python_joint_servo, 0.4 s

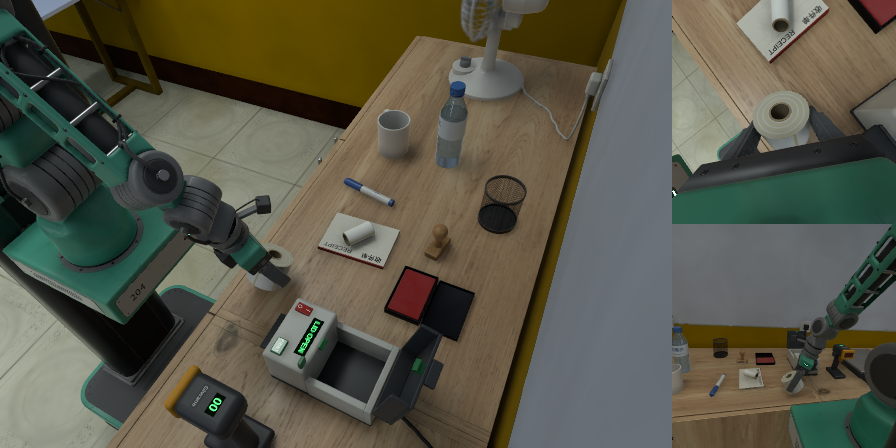R joints -2 -12 26 133 -19 22 -54, 366 119 52, 14 31 -94, 91 -41 0, 75. Torso joints 501. Camera 774 -271 804, -34 55 -76, 89 46 -7
arm.servo_j([-0.041, -0.208, 0.455, 2.324, -0.339, 0.389, -0.945])
arm.gripper.move(0.075)
torso.move(0.501)

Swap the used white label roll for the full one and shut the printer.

arm.servo_j([-0.350, -0.083, 0.401, 2.154, -0.035, 0.644, -0.770])
arm.gripper.move(0.066)
